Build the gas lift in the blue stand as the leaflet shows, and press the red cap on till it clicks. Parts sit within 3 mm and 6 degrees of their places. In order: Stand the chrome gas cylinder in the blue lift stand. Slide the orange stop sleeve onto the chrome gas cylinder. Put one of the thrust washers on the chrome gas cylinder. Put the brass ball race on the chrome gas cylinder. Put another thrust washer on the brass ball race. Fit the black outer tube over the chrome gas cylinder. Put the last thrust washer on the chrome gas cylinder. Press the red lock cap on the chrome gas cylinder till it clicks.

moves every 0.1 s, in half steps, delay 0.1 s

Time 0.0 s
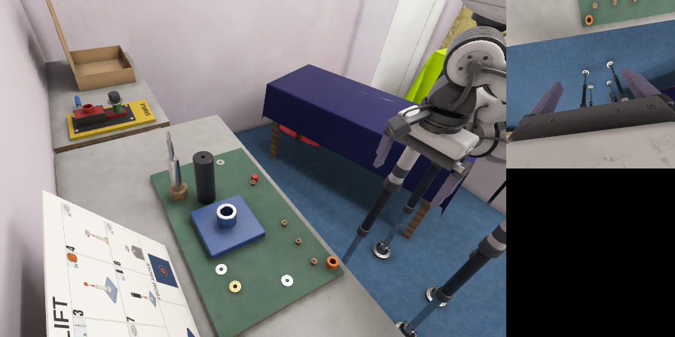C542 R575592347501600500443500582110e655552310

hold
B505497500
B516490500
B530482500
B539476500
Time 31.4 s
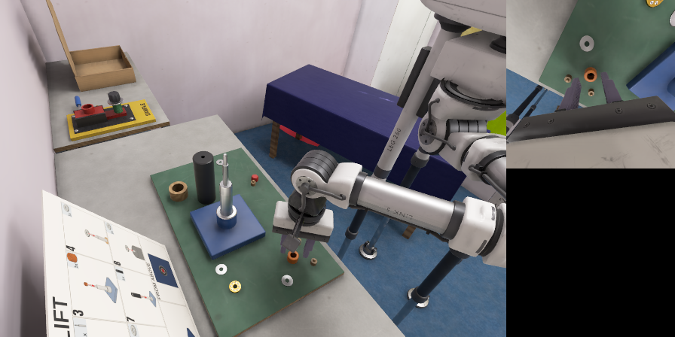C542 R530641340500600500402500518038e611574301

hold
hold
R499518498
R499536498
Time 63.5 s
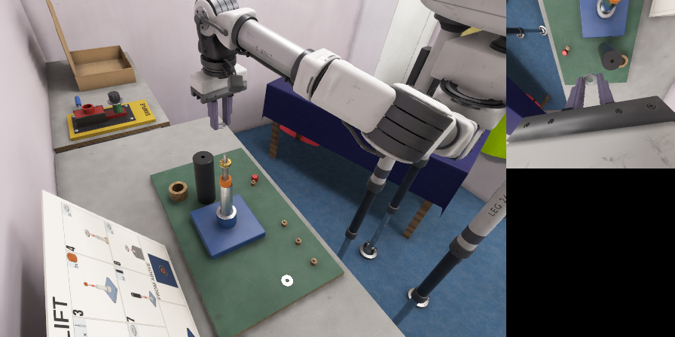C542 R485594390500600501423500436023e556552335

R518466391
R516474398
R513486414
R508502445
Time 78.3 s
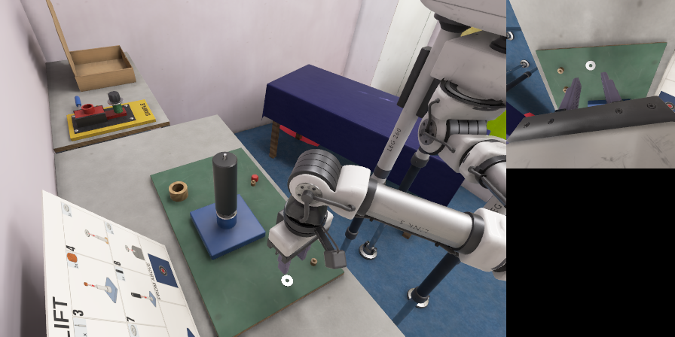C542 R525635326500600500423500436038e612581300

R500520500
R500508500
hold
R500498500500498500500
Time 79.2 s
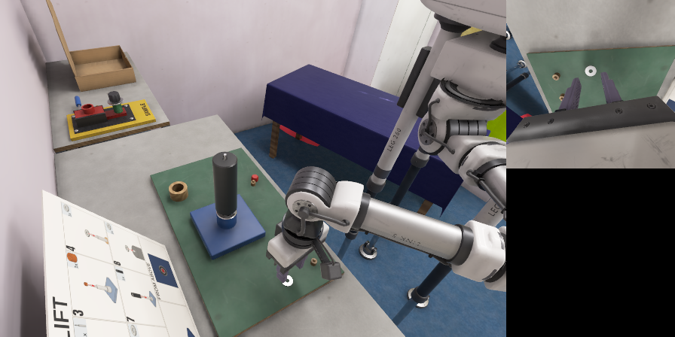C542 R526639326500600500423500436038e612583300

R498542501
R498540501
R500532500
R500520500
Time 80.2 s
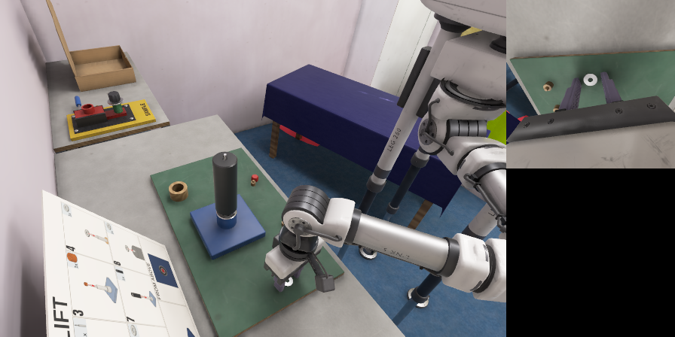C542 R525649326500600500423500436038e612587299

hold
R499502498
hold
hold
hold
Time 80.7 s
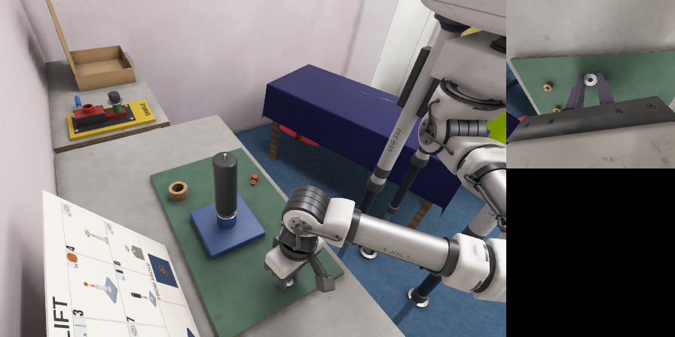C542 R525649326500600500423500436023e612587299

R500482500
R500458500498502501500
R501428502498504501500
R499406503500506500500
R495394506502508499500
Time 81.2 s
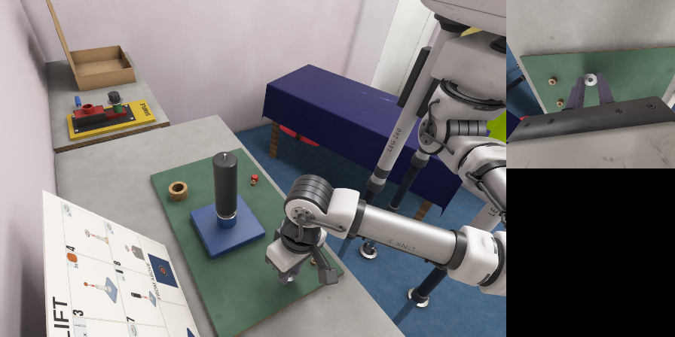C542 R525641326500600499423499437023e612583300

R492390509502508499500
R488390514500510500500
R483390518500510500500
R476394524500510500500
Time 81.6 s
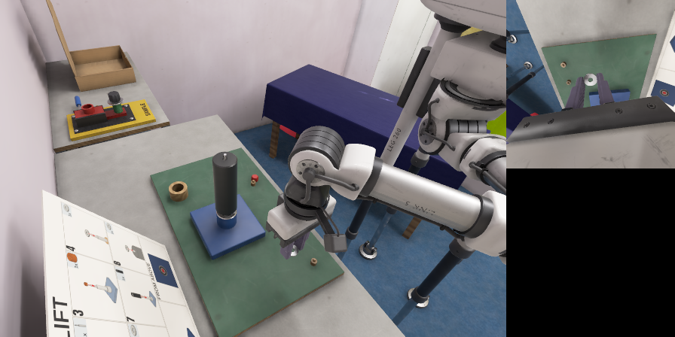C542 R524618328500600500419500441023e610572301

R467400529500512500500
R458408541500512500500
R449418550499514498500
R437438560500512500500
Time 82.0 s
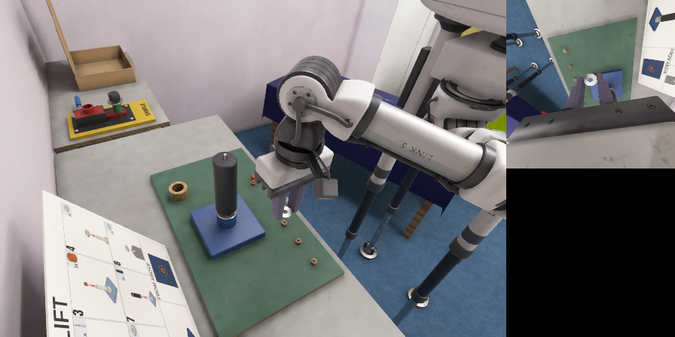C542 R516595335500600500414500449023e597559307

R428456569500512500500
R422470573500510500500
R421478575500508500500
R428490569501508502500
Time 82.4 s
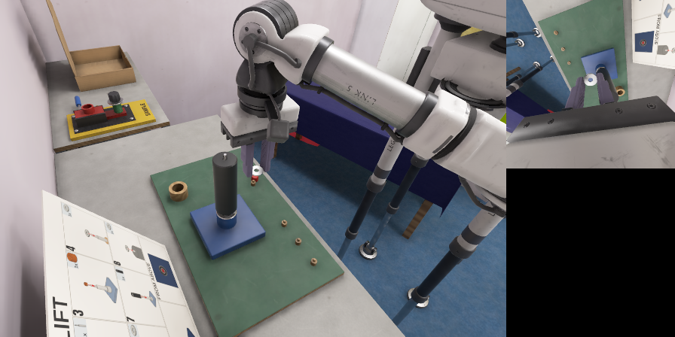C542 R501586350501600500410501456023e578553317

R437500560501510502500
R460512538501508502500
R480520517500506500500
hold
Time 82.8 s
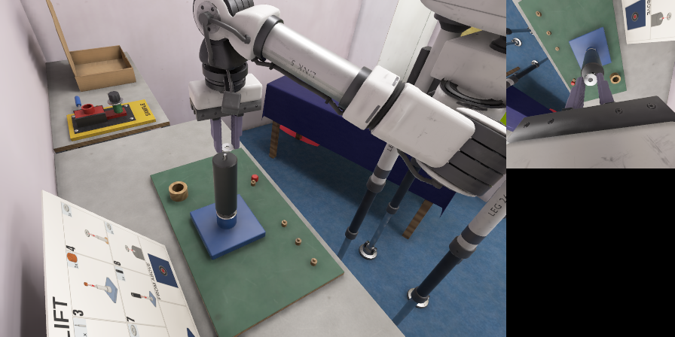C542 R490586360500600500408500461023e569553323

R500506500
hold
hold
hold
R501506497
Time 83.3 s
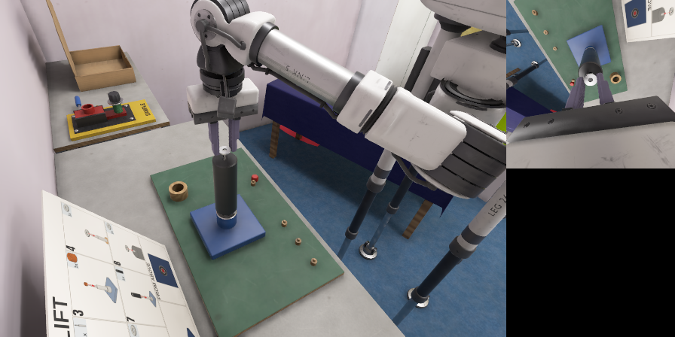C542 R490588360500600500407500462023e568554323

R501510497
R500514500
R500516500
R500518500
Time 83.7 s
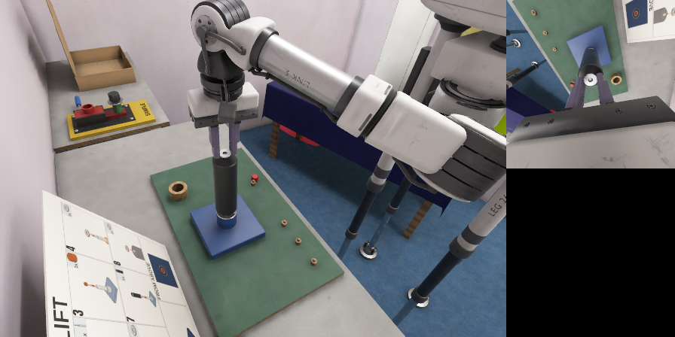C542 R490590360500600500408500462023e569555322

R500516500
R500510500
hold
R500500500
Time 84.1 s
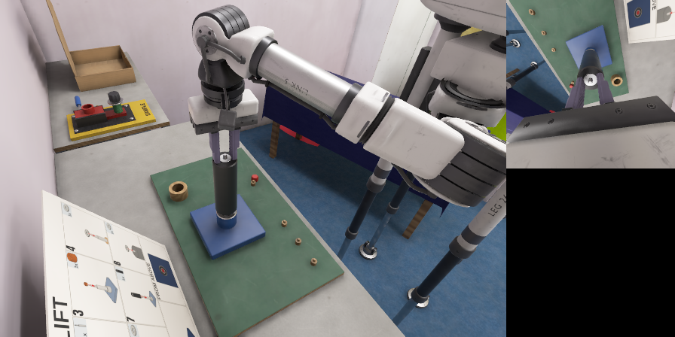C542 R490593360500600500408500462023e569556321

hold
R500500500500500500515
hold
hold
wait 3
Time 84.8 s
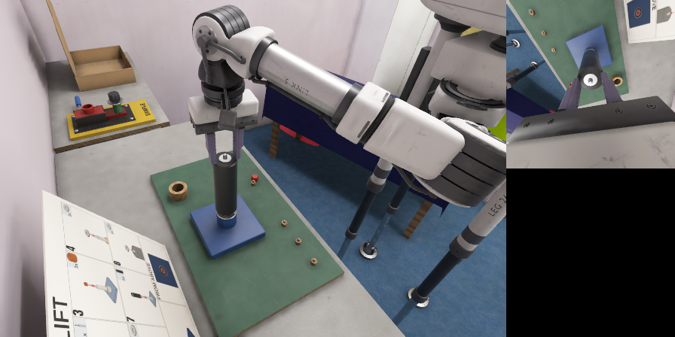C542 R490593360500600500408500462038e569556321

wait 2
R501478502500502500500
R502454508500504500496
R511438528500508500500
R521440552500510500500
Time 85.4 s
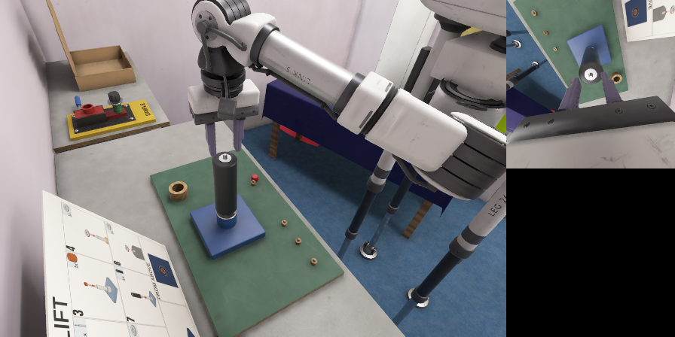C542 R491585362500600500406500465036e568553323

R531454576498510501500
R539472595498510501500
R544492604500510500500
R543512602502512499500
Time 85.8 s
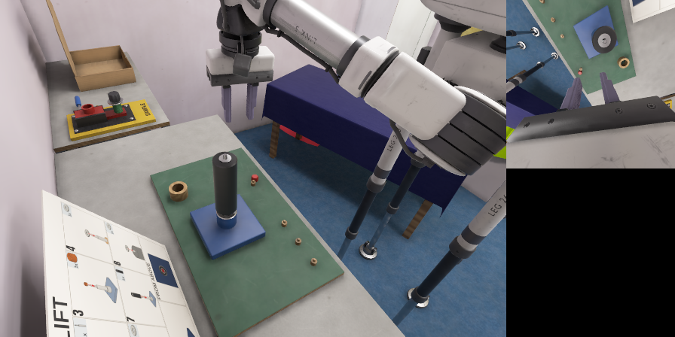C542 R498579380500600499404499471034e567548328

R537542591502514499500
R531568576500514500500
R523590560500512500500
R516602545502510499500
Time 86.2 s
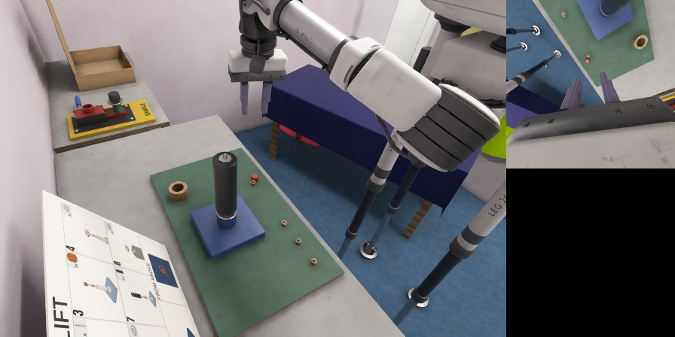C542 R504588395500600499402499480034e564549329

R512608532502510499500
R507610523500510500500
R505612515500508500500
R504612511502506499500
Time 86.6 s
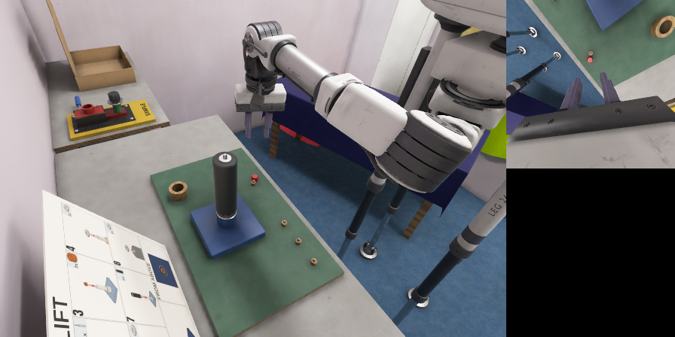C542 R507614402500600499401500487034e558560328

R502610508502506499500
R499602504500506500500
R499576503
R500548500501502502500
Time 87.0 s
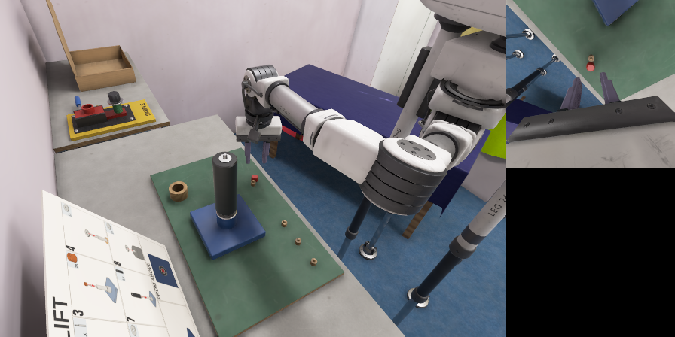C542 R507634403501600500400501491034e555570327

R500522500
hold
hold
hold
hold
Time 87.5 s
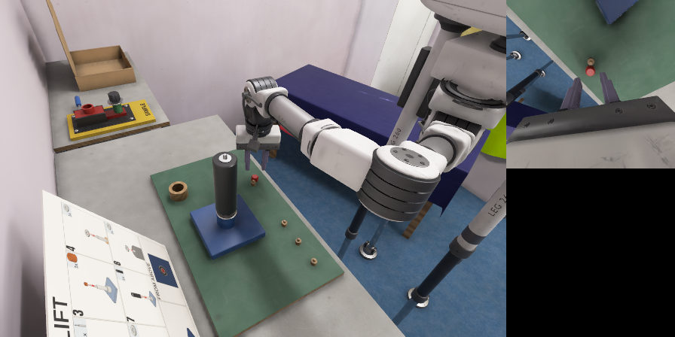C542 R507637403500600500400500492034e555571326

hold
R500516500
R500532500
R500544500
R500542500e495528497
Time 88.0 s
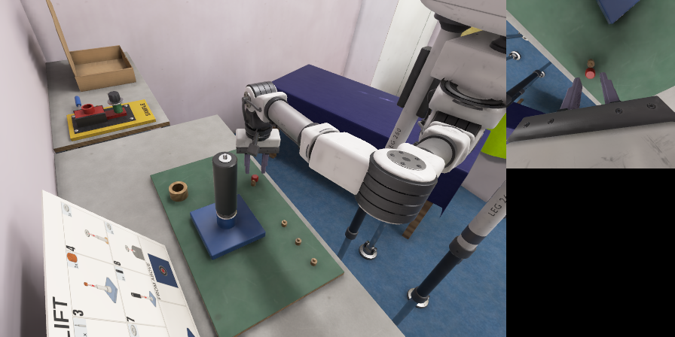C542 R507643403500600500400500492034e555574326

R500534500
R500522500
R500510500
hold
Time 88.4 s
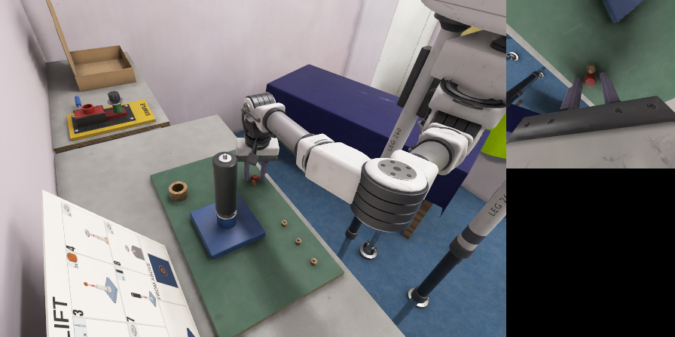C542 R508648403500600500400500492034e554577326

hold
R500500500500500500466
hold
hold
hold
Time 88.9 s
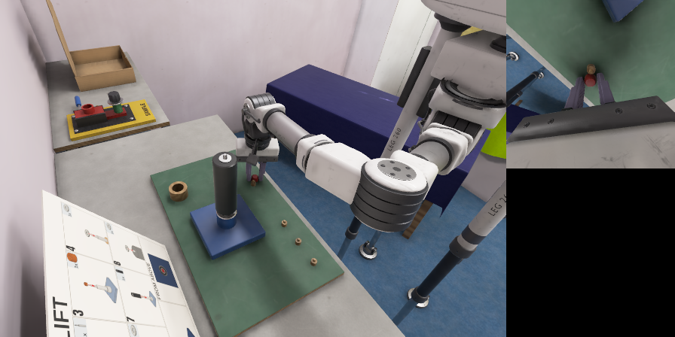C542 R508648403500600500400500492020e554577326

hold
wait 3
R500482500
R499460498
R501434496
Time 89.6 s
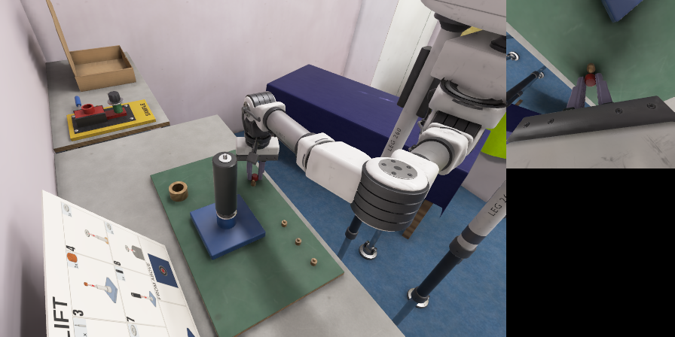C542 R508645403500600500400500492020e554577326

R500416494
R498402492
R496398487
R493398477
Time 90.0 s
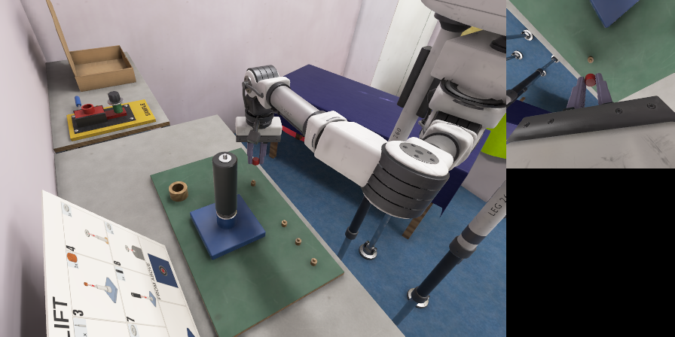C542 R507625401499600500400499492020e558566326

R488400470
R484404463
R481410454
R477418440
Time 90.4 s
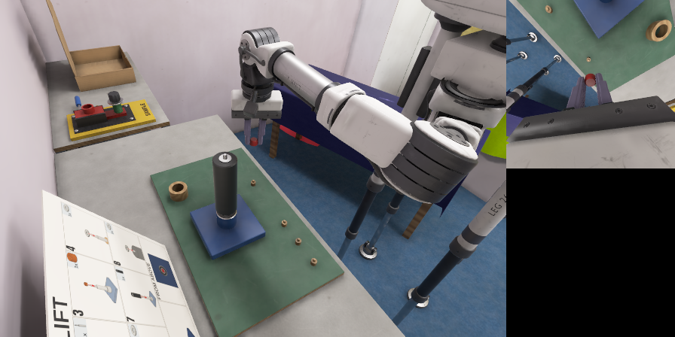C542 R504607395500600500400500492020e561560325

R474428431
R469440422
R466448419
R464454413
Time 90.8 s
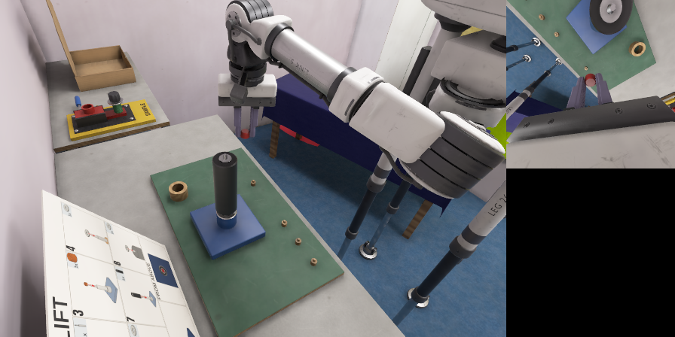C542 R498593381500600501400500491020e566556324

R464460413
R469472422
R474486437
R483502461
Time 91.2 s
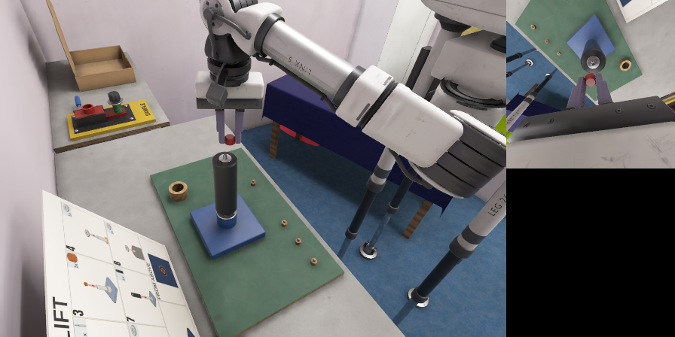C542 R491585362500600501400500491020e568554323

R492514482
R498514494
hold
hold
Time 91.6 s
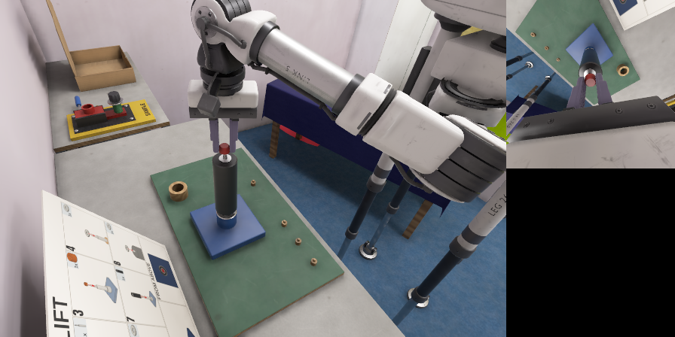C542 R490587360500600500400500491020e568556322

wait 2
R501508502
R501516502
R500520500
R500518500
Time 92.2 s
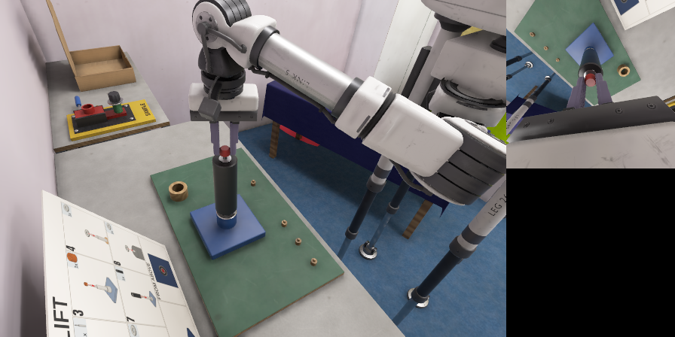C542 R490590360500600500400500491020e568557321

hold
hold
hold
R500506500
R500512500
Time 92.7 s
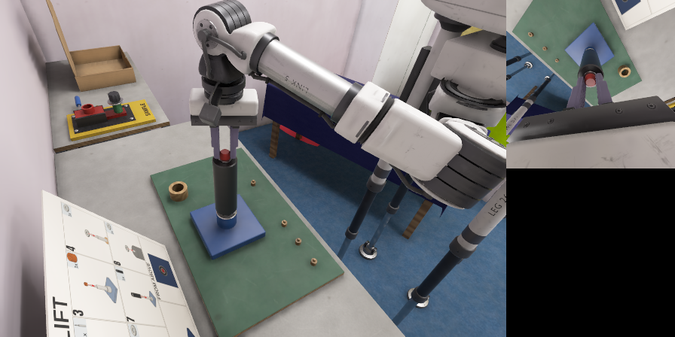C542 R490591360500600500400500491020e568557321

R499518498
R497522499
R497524499
R497526499
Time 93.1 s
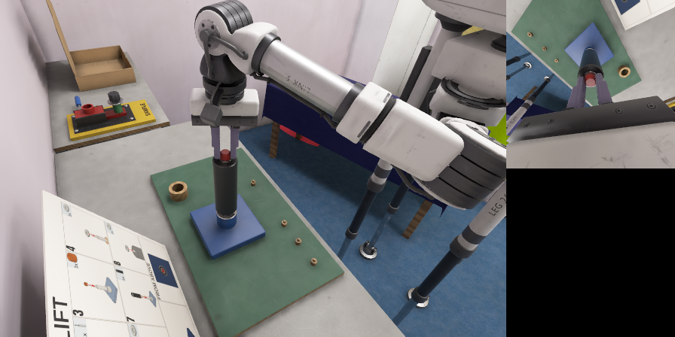C542 R490591360499600500400499491020e568558321

hold
R497522499
R497516499
R499508498
R500504500
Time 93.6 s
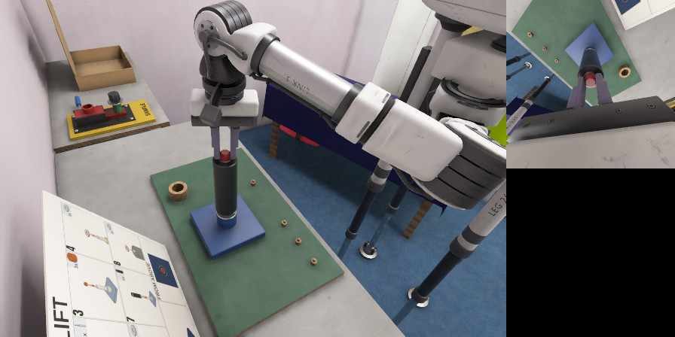C542 R490591360500600500400500491020e568558321

R500502500
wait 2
R500500500500500500509
hold
R500498500
R500494500
R500492500
R500490500500500500509
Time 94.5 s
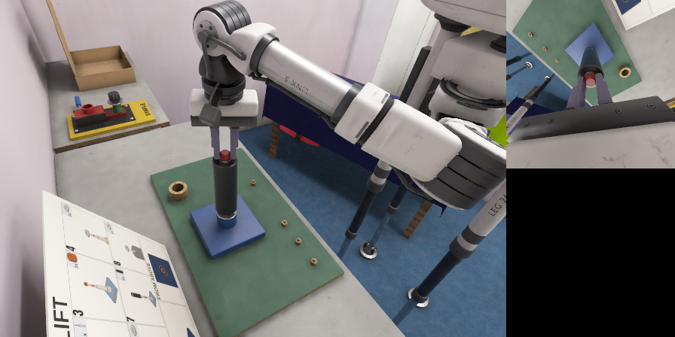C542 R490591360500600500400500491021e568557321

R500490500500500500509
R500492500500500500509
hold
hold
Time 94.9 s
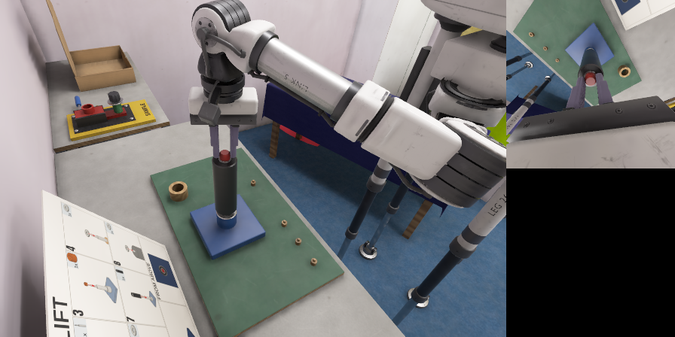C542 R490590360500600500400500491021e568557321

hold
R500498500500500500519
hold
hold
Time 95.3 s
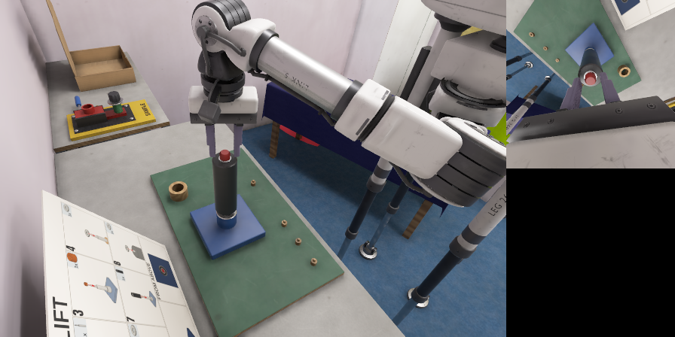C542 R490590360500600500400500491040e568557321

hold
R500492500
R501472502
R509446503
R523426507
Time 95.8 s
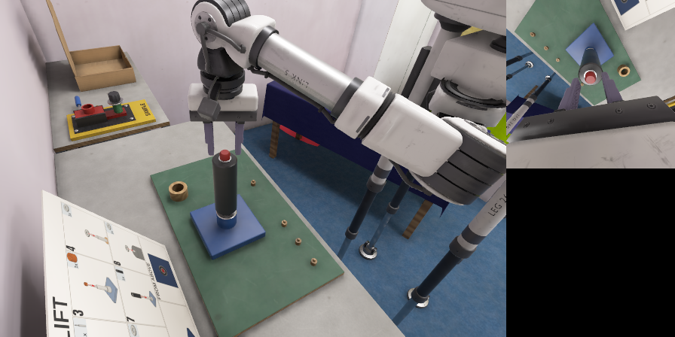C542 R490586360500600500400500491040e568554323

R542422512
R559432519
R560452519
R547472515
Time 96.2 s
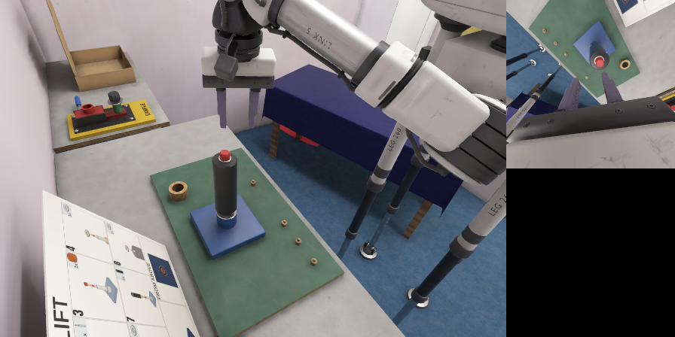C542 R498573363500600500400500491040e572548323

R526486509
R512496505
hold
hold
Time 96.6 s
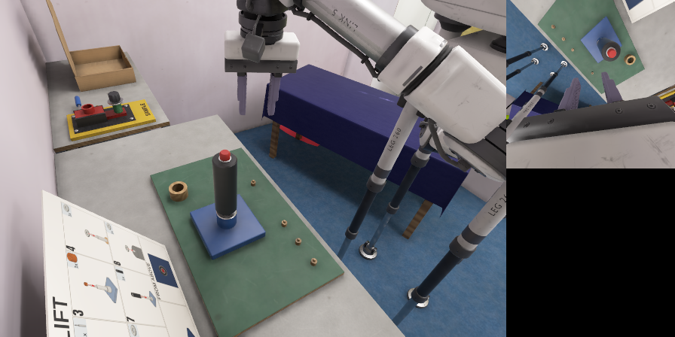C542 R504569365500600500400500491040e576546322

hold
hold
hold
hold
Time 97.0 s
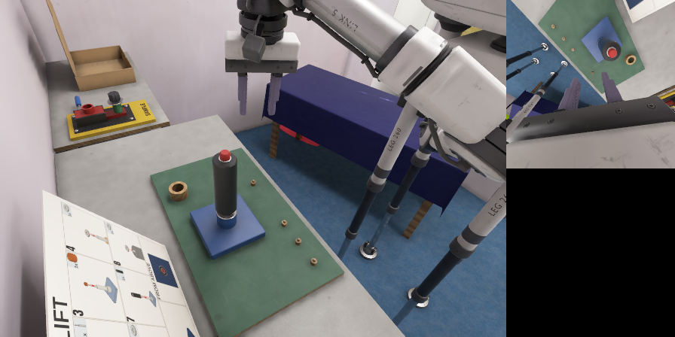C542 R504569365500600500400500491040e576546322

hold
hold
hold
hold
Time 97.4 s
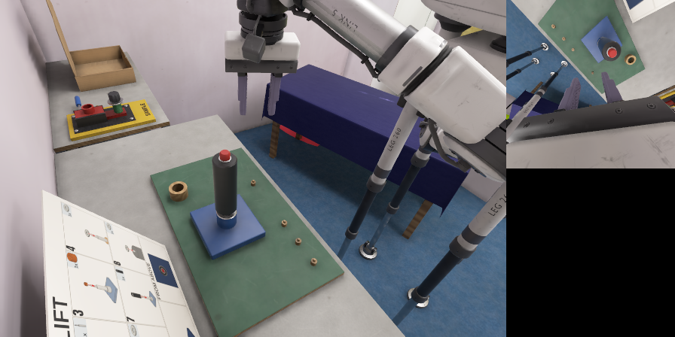C542 R504569365500600500400500491040e576546322

done
